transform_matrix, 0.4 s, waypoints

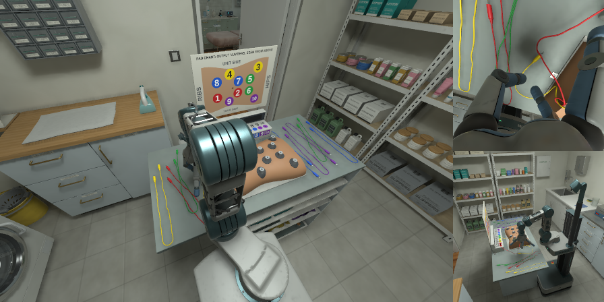R 469 70 1004, 0 0 -100, -36 -93 0, 19, tips 0 -19 157, 124 0 138, 0 19 158, -124 0 138. Base. Camera 15 133 1570, 65 -27 -71, -38 -93 0
matrix: 0.933 -0.360 0.000 0.469 -0.360 -0.933 0.000 0.070 0.000 0.000 -1.000 1.004; gripper: 0.019; thumb: 0.000 -0.019 0.157; index: 0.124 0.000 0.138; middle: 0.000 0.019 0.158; ring: -0.124 0.000 0.138
base: 0.000 0.000 0.000

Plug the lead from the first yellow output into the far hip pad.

matrix: 0.929 -0.369 0.000 0.474 -0.369 -0.929 0.001 0.068 0.000 -0.001 -1.000 0.916; thumb: 0.000 -0.018 0.157; index: 0.123 0.000 0.139; middle: 0.000 0.019 0.157; ring: -0.123 0.000 0.139
